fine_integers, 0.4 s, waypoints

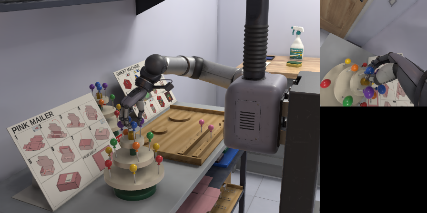R 400 110 256, 0 0 -100, 54 84 0, 18, tips 12 24 104, 20 54 105, 6 54 105, -8 36 46. Base. Camera -163 1025 676, 43 -84 -32, -90 -44 -3
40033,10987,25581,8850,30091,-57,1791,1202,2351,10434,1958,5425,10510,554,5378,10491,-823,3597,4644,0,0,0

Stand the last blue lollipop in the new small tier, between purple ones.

39998,10947,25149,8851,30087,-64,279,1393,4304,9813,1878,4319,10153,506,4461,10121,-821,3600,4637,2,-2,0
